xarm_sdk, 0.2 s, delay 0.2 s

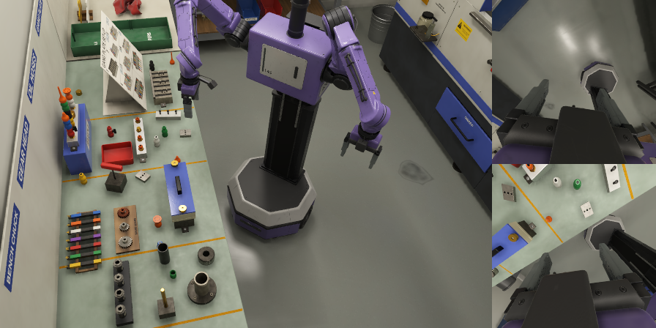R 467 -211 234, 0 0 -100, -93 -36 0, 94. L 377 430 246, 0 0 -100, 0 -100 0, 94. Base. Camera 1450 525 1351, -58 -28 -76, -50 86 6
right.set_servo_cartesian([467.3, -211.2, 234.3, 180.0, 0.2, -68.9])
right.set_gripper_position(850)
left.set_servo_cartesian([377.4, 429.5, 246.5, -179.9, -0.1, 0.0])
left.set_gripper_position(850)
base.move(0.0, 0.0, 0.0)

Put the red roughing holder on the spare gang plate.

right.set_servo_cartesian([469.1, -210.3, 233.3, 179.8, 0.2, -68.9])
left.set_servo_cartesian([379.2, 430.7, 245.3, -180.0, 0.0, 0.0])
base.move(120.3, 7.2, 7.2)
